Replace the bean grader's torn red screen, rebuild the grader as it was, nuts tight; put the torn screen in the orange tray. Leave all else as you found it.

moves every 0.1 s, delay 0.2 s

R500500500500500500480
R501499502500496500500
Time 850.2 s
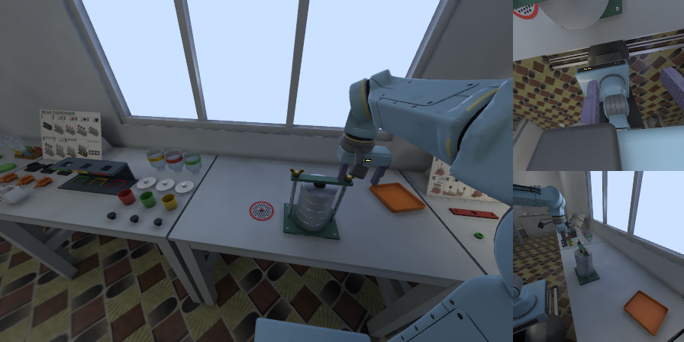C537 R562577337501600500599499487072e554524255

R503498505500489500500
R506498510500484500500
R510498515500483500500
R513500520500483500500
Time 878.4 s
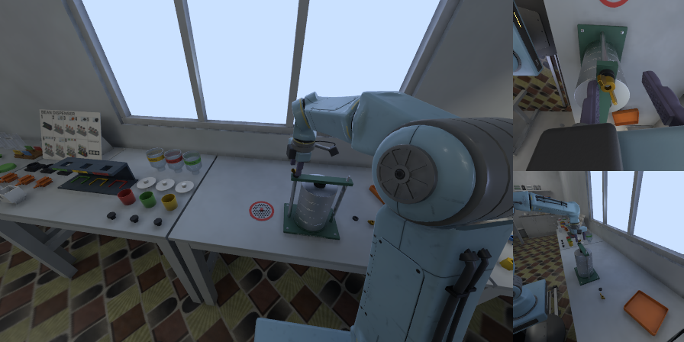C537 R540592364500600500489500599052e552529284

R500500503500500500460
R500500502500500500460
R500500501500500500460
R500500501500500500463
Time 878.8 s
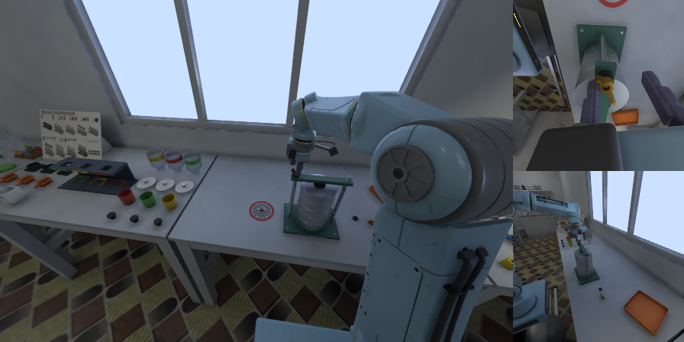C537 R540592364500600500489500599044e552529285

hold
hold
R500499500
R500497500
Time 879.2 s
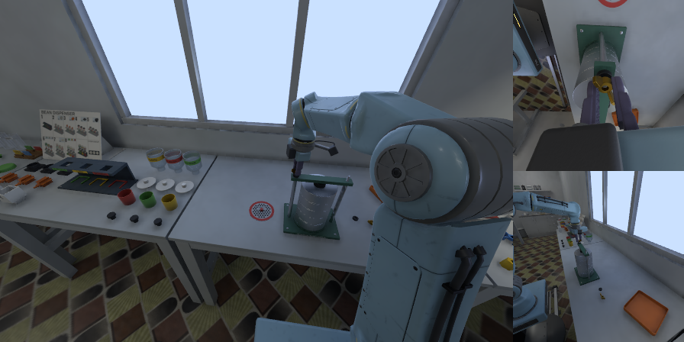C537 R540592365500600500489500599016e552529285

R500493500
R500489500
R498486500
R492484499500501500500
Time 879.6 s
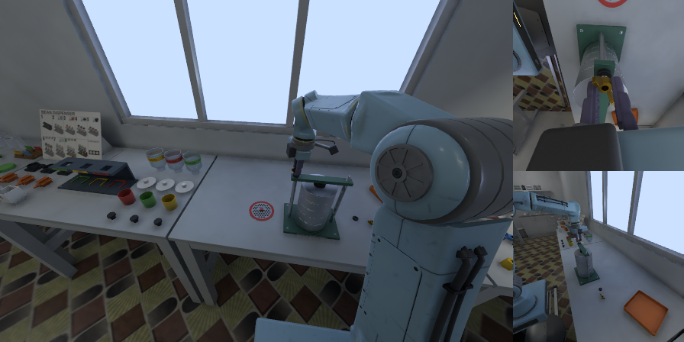C537 R540590365500600500489500599016e552529284

R484484497500503500500
R471495494500504500500
R460508492499504500500
R455520492499504500500
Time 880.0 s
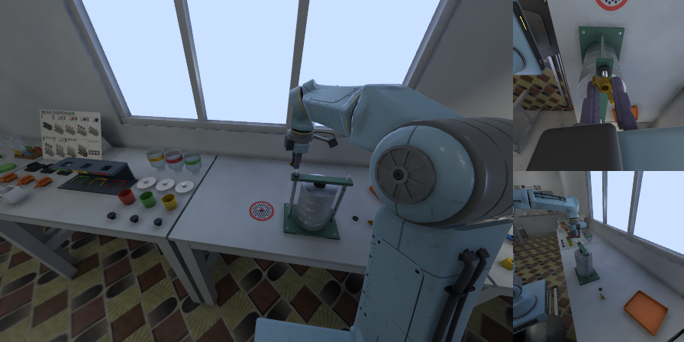C537 R535584364500600501492499600016e550529284

R455527492500504500500
R458532492500504500500
R461535492500504500500
R464538493500504500500
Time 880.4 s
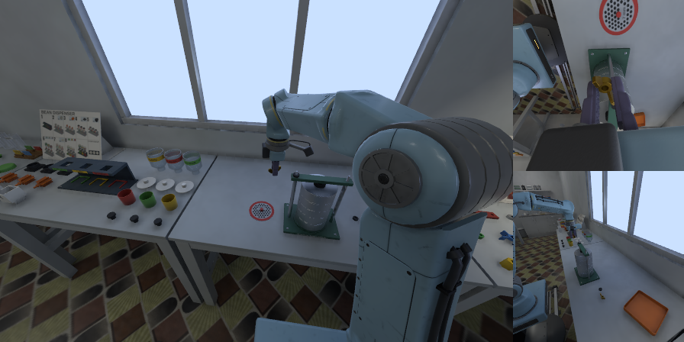C537 R516593360500600500498500600016e544530286

R466540494500503500500
R470542494500503500500
R473544495501504500500
R476546495501504500500
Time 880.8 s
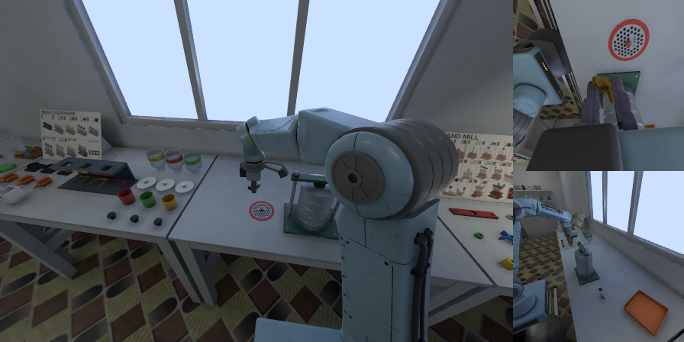C537 R500610358501600499503501600016e538534292

R479548496500504500500
R484549497500504501500e480514518
R488550498500504501500
R492545499500504500500
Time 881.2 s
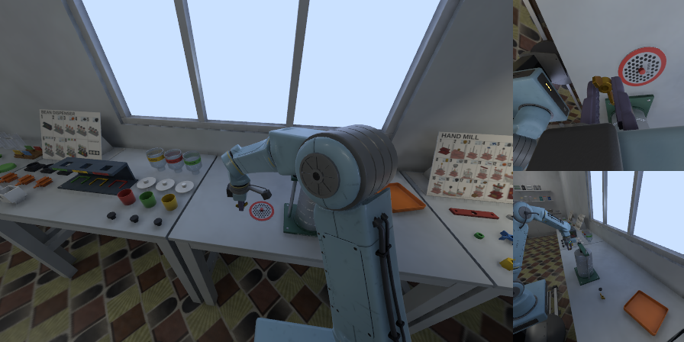C537 R490631356500600500510500600016e530539300

R496538499500504500500
R499524499
R500515499
R500508500
